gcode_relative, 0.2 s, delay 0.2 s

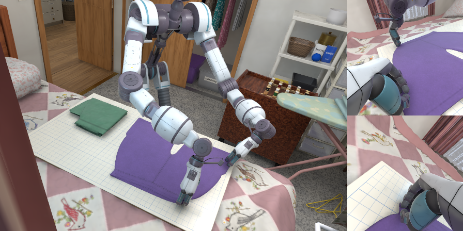R 913 -306 33, -8 -2 -100, 59 -81 -3, 7, tips 24 51 147, 30 75 151, 6 82 152. L 794 53 36, -30 -18 -94, -44 89 -3, 7, tips 23 -51 148, 30 -74 151, 6 -84 152. Base. Camera 1452 -826 978, -67 47 -57, 48 86 14

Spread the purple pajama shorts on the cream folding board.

T1 G91 G1 X-1.2 Y1.5 Z0.2 A0.2 B0.3 C0.0 S12.0
T1 M100 (thumb) -0.6 -3.4 1.9
T1 M100 (index) 0.0 2.2 1.4
T2 G91 G1 X1.2 Y-1.8 Z-0.4 A0.3 B0.2 C-0.1 S29.8
T2 M100 (thumb) -0.9 -1.7 0.1
T2 M100 (index) 0.0 1.8 0.3
T2 M100 (middle) -0.2 3.7 0.3
